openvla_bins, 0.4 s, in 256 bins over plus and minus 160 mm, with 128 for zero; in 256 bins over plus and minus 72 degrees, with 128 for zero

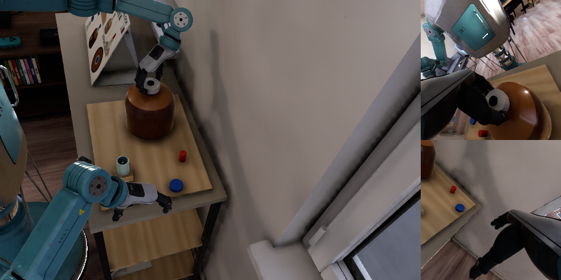R -169 173 861, -14 64 76, 93 -18 32, 96, tips 15 -12 123, 21 106 124, 4 106 125. L -188 -176 1115, -14 64 75, 64 -52 57, 54, tips 23 -10 124, 22 -80 125, 5 -78 126. Camera 955, 14 -64 -76

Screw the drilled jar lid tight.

128 128 128 128 128 128 255 128 128 128 128 128 128 128 128 128 132 115 107 128 128 128 212 124 139 128 129 116 128 129 114 128
